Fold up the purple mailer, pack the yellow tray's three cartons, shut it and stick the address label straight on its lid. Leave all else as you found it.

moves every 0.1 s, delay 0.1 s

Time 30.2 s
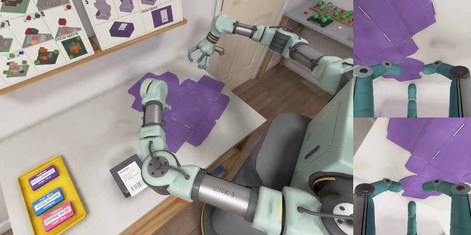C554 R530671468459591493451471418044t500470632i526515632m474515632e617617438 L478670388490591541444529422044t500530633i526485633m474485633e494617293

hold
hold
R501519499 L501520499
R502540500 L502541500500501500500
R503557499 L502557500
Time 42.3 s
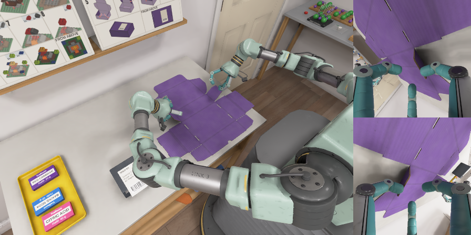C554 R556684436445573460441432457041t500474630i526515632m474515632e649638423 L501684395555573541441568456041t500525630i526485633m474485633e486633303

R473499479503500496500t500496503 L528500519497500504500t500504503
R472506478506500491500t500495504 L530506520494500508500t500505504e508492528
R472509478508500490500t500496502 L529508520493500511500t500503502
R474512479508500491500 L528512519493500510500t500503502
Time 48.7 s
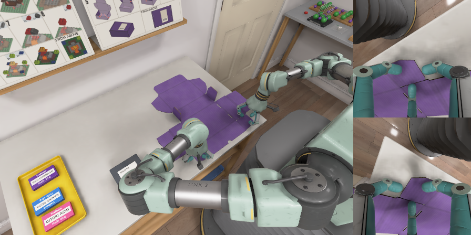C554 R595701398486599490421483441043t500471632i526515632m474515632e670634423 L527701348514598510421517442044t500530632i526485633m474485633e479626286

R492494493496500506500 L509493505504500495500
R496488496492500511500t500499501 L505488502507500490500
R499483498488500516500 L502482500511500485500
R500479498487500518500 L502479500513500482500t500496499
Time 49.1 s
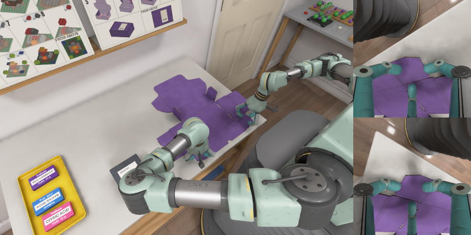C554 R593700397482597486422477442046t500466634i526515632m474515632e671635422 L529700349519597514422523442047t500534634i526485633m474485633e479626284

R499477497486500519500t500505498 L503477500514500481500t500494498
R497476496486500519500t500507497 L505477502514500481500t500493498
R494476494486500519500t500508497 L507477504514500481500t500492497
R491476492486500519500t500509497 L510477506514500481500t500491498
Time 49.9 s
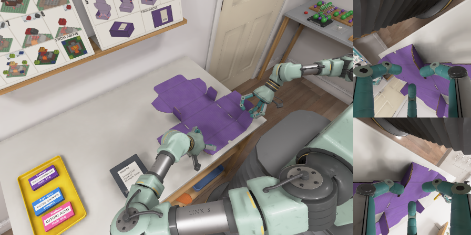C554 R588684393445573459441432456040t500475629i526515632m474515632e690633417 L534684352555573541441568457040t500524630i526485633m474485633e479626263

R473500479503500496500t500495504 L527500519497500503500t500504504
R472506478506500491500t500494504 L529506520494500508500t500506504
R472509478508500490500t500496502 L529509520493500511500t500504502
R474512480508500490500t500497501 L528512519494500510500t500504501
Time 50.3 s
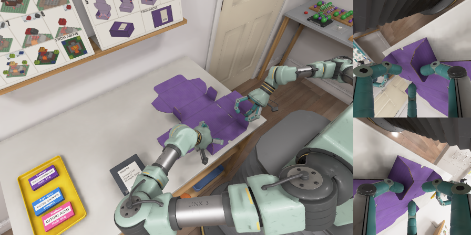C554 R580684387446574460441433456042t500472633i526515632m474515632e681636419 L542684359554574540441567456042t500527633i526485633m474485633e480629273

R476516480506500493500t500497501 L526516517495500507500
R478519482 L523519515497500504500
R483521486t500499500 L518521512t500501500
R488520490 L513520508
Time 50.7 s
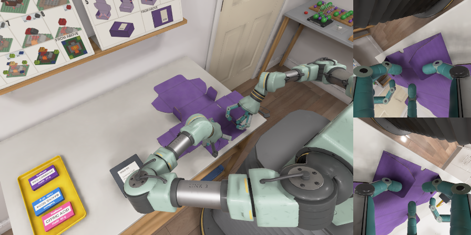C554 R571690380454582465435442451045t500469634i526515632m474515632e666641420 L551689365547581534435558452045t500531634i526485633m474485633e482633289

R494513494 L508514504500500501500t500500499
R499504498t500501499 L503504500t500499499
R508491504500500499500 L494491494499500501500
R517479511501500498500 L484478487499500501500
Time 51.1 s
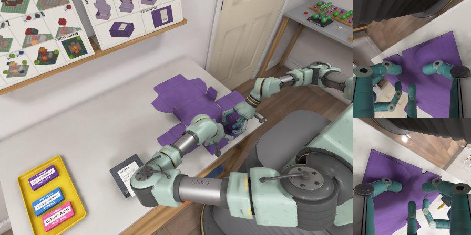C554 R568694378454582467434443451044t500469633i526515632m474515632e662644419 L554694368545583534433556451045t500531632i526485633m474485633e484636293

R529473520504500495500 L471472478497500504500
R535473523507500491500 L467473473494500509500
R530466519510500485500 L473466477489500515500
R519457512513500481500 L483457486486500519500
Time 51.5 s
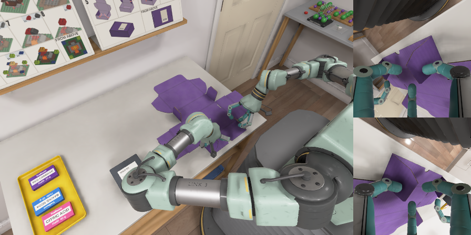C554 R576687384459586470431449449044t500469633i526515632m474515632e667636423 L545687361541586531431551449045t500531633i526485633m474485633e480628287

R508464506511500485500 L492464495489500515500
R503481503 L497481498
L500495499497500503500
hold
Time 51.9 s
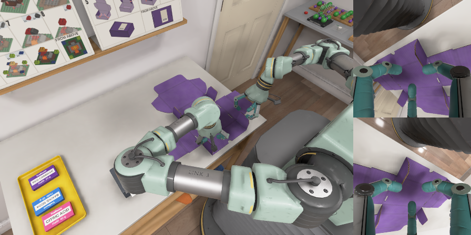C554 R581676388474595481424468444044t500469633i526515632m474515632e660622428 L540676358525595519424532444045t500531633i526485633m474485633e478613295

hold
hold
hold
R509501524501500499500 L501497521501508504500
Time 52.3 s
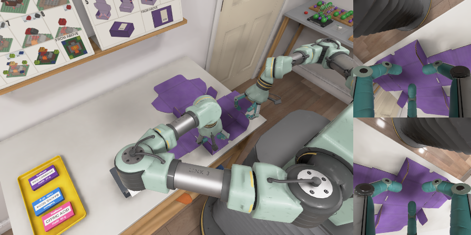C554 R582676388475595482424469444044t500469633i526515632m474515632e660621428 L540676357524595518423530443045t500531633i526485633m474485633e478613296

R518504548 L503496543502515508500
R527506568501500498500 L505495561503521511500
R529508571 L506495564503522512500
R528510569500500501500 L505494563503522512500
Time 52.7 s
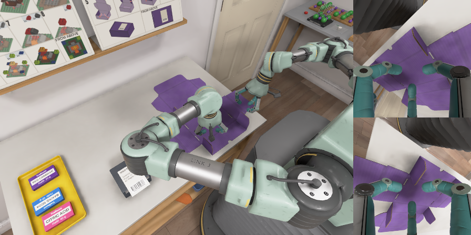C554 R586678401476596482423470443044t500469633i526515632m474515632e669620428 L540675369520597517414525456045t500531633i526485633m474485633e482611308

R525515564498500503500 L504496560503521512500
R520527552494500509500 L503505553503519511500
R514539540489500515500 L503517543503515509500
R510546526487500520500 L501530526502510505500
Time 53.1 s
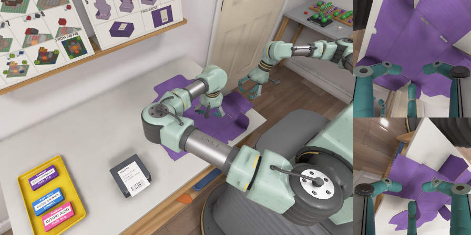C554 R595683425473594479424466444044t500469633i526515632m474515632e680621425 L542675391510598515403513480045t500531633i526485633m474485633e492609327

R505544516487500520500 L500538512
R500535505490500517500 L499543501501501501500
R494524497493500512500 L500543498
R489512491496500507500 L500539497
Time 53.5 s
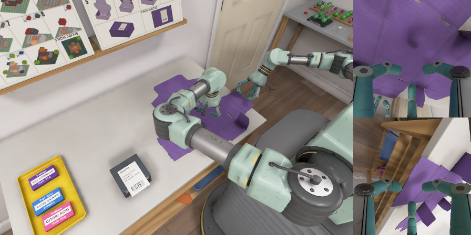C554 R597699432453581464435441452044t500469633i526515632m474515632e684632420 L542687399507599515401509489045t500531633i526485633m474485633e498618332

R487504489 L500533498
R490499491 L499527499
L500522499
L500513499
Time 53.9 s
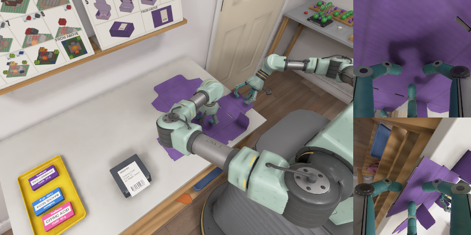C554 R593702429448576461439435454044t500469633i526515632m474515632e682636418 L542700399507598516401509489045t500531633i526485633m474485633e500627331

Lt500502502m501500500
L500509498t500499501i497502500m504502498
Lt500496501i494504499m507504497
Lt500495500i492505498m508505496
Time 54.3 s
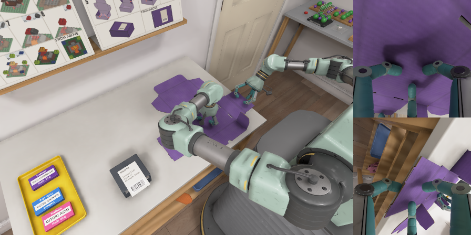C554 R593702429448576461439436454044t500469633i526515632m474515632e682636418 L542702399506599516401508489043t500530631i525485630m475486632e501628332

Li495504500m504503498
Lt500498502i500501501m500500501
R500495499 Lt500501503i504499503m496497502
R500489499499500501500 Lt500502503i505498503m495497502
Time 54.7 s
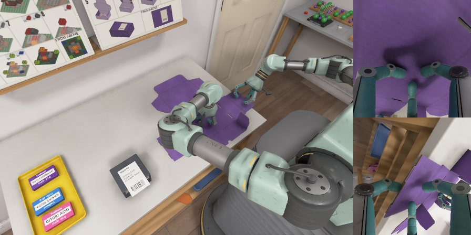C554 R592702429448576461439436454044t500469633i526515632m474515632e682636419 L541702399505599516401507489030t500526628i518488628m481490629e501628332

R499482499499500502500 Lt500503504i506498504
R498477498498500503500 Li506497504m497498501
R497473497
R495470496498500502500t500501500 Lt500503504
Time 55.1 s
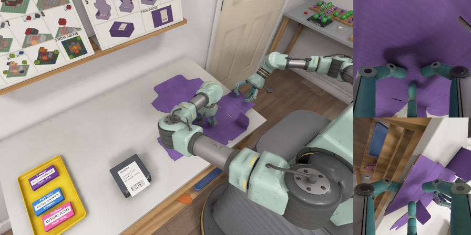C554 R592697429447575461440434455044t500469633i526515632m474515632e683634419 L541702399505599516401507489034t500526629i519489628m477487631e501628332

R492466494499500501500 Li506496504m499499501
R488464491500500500500
R483462487501500498500 Li506496504
R478462483502500497500 Lm499500500
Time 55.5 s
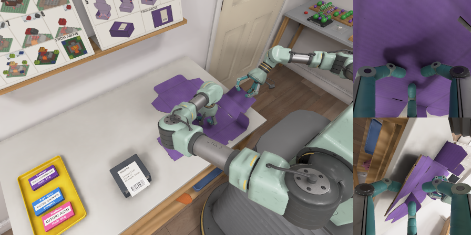C554 R589684427446574460441433456044t500469633i526515632m474515632e684629421 L541702399505599516401507489036t500527629i519489629m475485632e501628332

R473464479504500495500
R469468477505500493500 Li506497504
R467473475506500492500t500502499
R466478475507500491500
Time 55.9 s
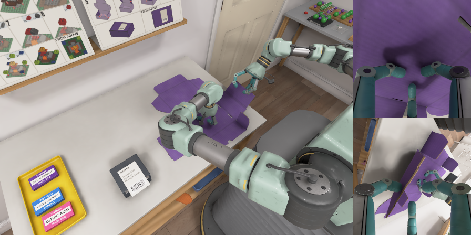C554 R582674421450578463437438454044t500469633i526515632m474515632e679625424 L541702399505599516401507489037t500527629i520489629m475485632e501628332

R468484475507500491500
R469488477507500491500
R482495485506500491500
R501503500506500492500
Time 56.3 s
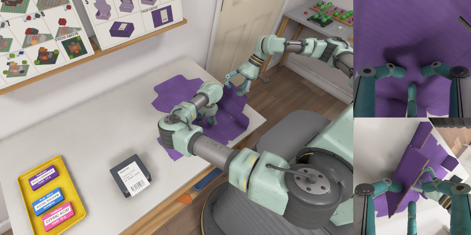C554 R571668413459586470431449449044t500470632i526515632m474515632e665620428 L541702399505599516401507489037t500527629i520488629m475485632e501628332

R520507514506500492500
R530507521506500492500
R533501523507500490500t500499500
R532495523508500489500
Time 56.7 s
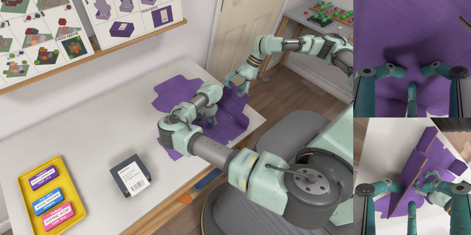C554 R574669416468592477426460445043t500471632i526515632m474515632e664617429 L541702399506599516401507489037t500527629i520488629m475485632e501628332

R526492519507500490500
R515493511
hold
hold
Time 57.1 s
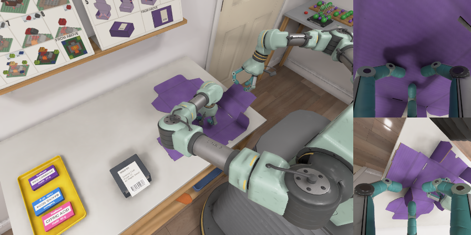C554 R584668423478596484423473443044t500470632i526515632m474515632e667611430 L541702399505599516401507489037t500527629i520488629m475485632e501628332

R500499499500500499500
hold
hold
R499499499
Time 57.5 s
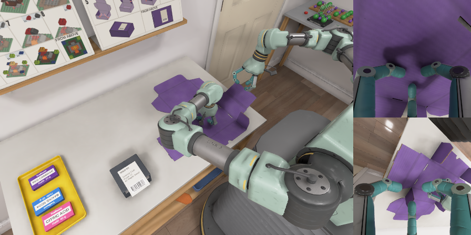C554 R584668423479597484422474443044t500470632i526515632m474515632e667611430 L541702399505599516401507489037t500527629i520488629m475485632e501628332

R499502486503500499500
R499509463508500496500
R499514441512500494500
R499517430514501493500
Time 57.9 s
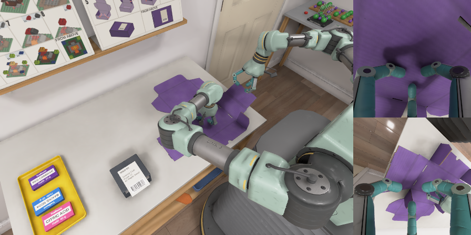C554 R584669419481597488422477442044t500470632i526515632m474515632e666611430 L541702399505599516401507489037t500527629i520488629m475485632e501628332

R499517428514501493500
R499517428514501493500
R500514442512501495500
R500508466
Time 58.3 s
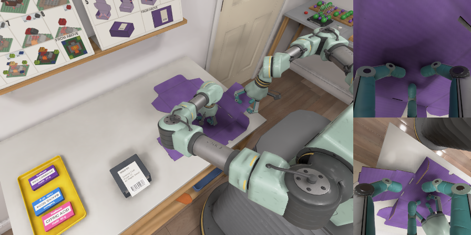C554 R584676394489599505420494440044t500470632i526515632m474515632e648611431 L541702399505599516401507489037t500527629i520488629m475485632e501628332

R501502488
hold
hold
hold
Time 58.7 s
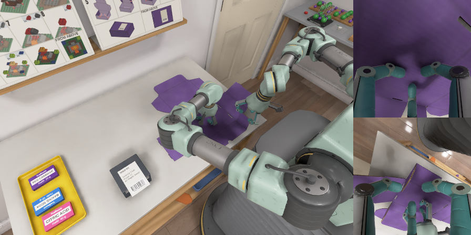C554 R585678386491599512420500440044t500470632i526515632m474515632e638610429 L541702399506599516401508489037t500527629i520488629m475485632e501628332

R500512500t500503500i496498500m504498500
R501524500500500499500
R502533500t500506500i496498500m504498500
R502531501i496498500m504498500e507531495
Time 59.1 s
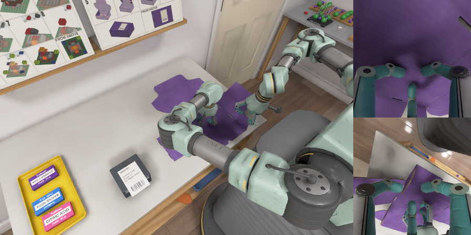C554 R585681386492599511420500440039t500472632i524513632m477513632e638613429 L541702399506599516401508489037t500527629i520488629m475485632e501628332

R502523501t500504500i496498500m504498500
R503515502t500503500i496498500m504498500
R502507501t500503500i496498500m504498500
Rt500503500i496498500m504498500
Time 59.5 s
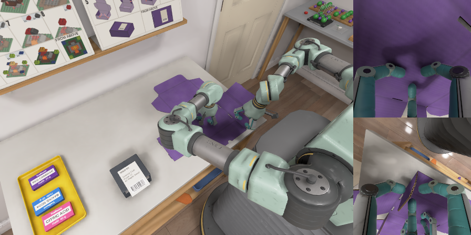C554 R586691387492599511420500440029t500477632i519511632m481511632e640622428 L541702399506599516401507489037t500527629i520488629m475485632e501628332

Rt500503500i496497500m504498500
Rt500503500i496497500m504497500
Rt500504500i496497500m504497500
Rt500504500i496498500m504497500
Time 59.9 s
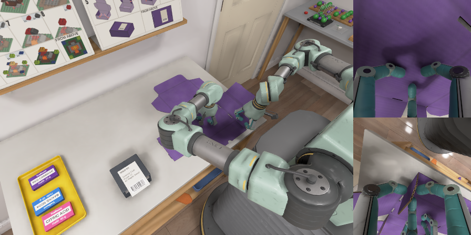C554 R586692387492599511420500440019t500481632i515508633m485509633e641623428 L541702399506599516401507489037t500527629i520488629m475485632e501628332

Rt500504500i495498500m504498500
Rt500504500i495498500m505498500
Rt500504500i496497500m505498500
Rt500504500i496497500m505497500
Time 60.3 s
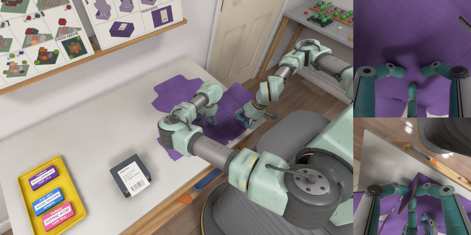C554 R586692387492599511420500440008t500486632i509506633m490506633e641623428 L541702399506599516401507489037t500527629i520488629m475485632e501628332

Rt500499500i495497500m504497500
Rt500503498i496497496m504497496
Rt500509493i489493489m511493489
Rt500515489i482490481m518490481
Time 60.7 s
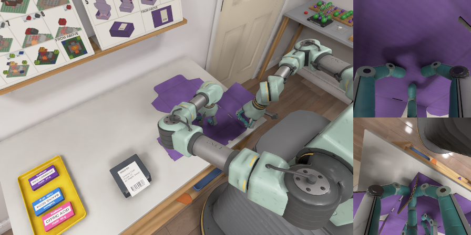C554 R586692387492599511420500440003t500487633i507504634m493504634e641623428 L541702399506599516401507489037t500527629i520488629m475485632e501628332

R497496503499500500500t500515489i481489480m519489480
R494491508498500499500t500515490m518489482
R489489516498500498500i481488482
R485489522497500498500
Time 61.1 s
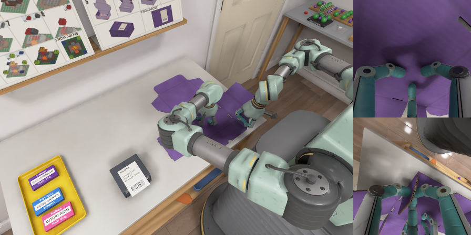C554 R585691388492599510420500440000t500489632i506504632m495504632e641622428 L541702399506599516401507489037t500527629i520488629m475485632e501628332

R481491526497500498500t500514489
R478495530497500497500
R476501530497500497500 L503507495
R476508531497501497500
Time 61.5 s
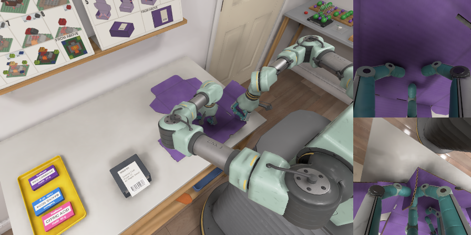C554 R580688395496600505420500440000t500489632i506504632m496505632e641618429 L541702400505598517401507489038t500528630i520488629m475485632e501628332

R480515526496501498500
R484518521496501498500t500514490i481488481
R494511507498500499500
R505500492501500501500t500514491
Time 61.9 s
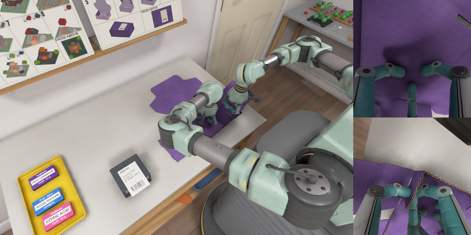C554 R572691406499600501420500440000t500489631i506504632m496505632e637620428 L541702399506598516401507489038t500528630i521488629m475485632e501628332

R515491479504500502500
R520489472504500503500e510498502
R517493477503500502500
R509496486t500515489
